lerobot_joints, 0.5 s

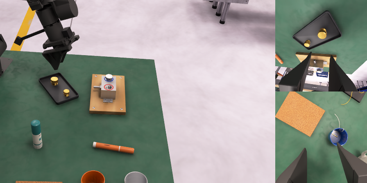R joints -22 -15 128 52 72 108, 346 -316 107, 34 19 -92, 77 -62 16, 75. L joints -1 -20 128 48 86 -4, 302 295 92, 41 -7 -91, 7 100 -4, 46. Camera 613 -622 776, -2 77 -63, 99 12 11
{"right_j1.pos": -21.8, "right_j2.pos": -14.9, "right_j3.pos": 128.0, "right_j4.pos": 51.9, "right_j5.pos": 72.2, "right_j6.pos": 107.8, "right_grip.pos": 100, "left_j1.pos": -1.3, "left_j2.pos": -19.5, "left_j3.pos": 127.9, "left_j4.pos": 47.6, "left_j5.pos": 85.6, "left_j6.pos": -4.0, "left_grip.pos": 61}

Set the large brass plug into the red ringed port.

{"right_j1.pos": -21.8, "right_j2.pos": -14.9, "right_j3.pos": 128.0, "right_j4.pos": 51.9, "right_j5.pos": 72.2, "right_j6.pos": 107.8, "right_grip.pos": 100, "left_j1.pos": 3.4, "left_j2.pos": -27.1, "left_j3.pos": 137.7, "left_j4.pos": 42.4, "left_j5.pos": 90.0, "left_j6.pos": -2.3, "left_grip.pos": 61}
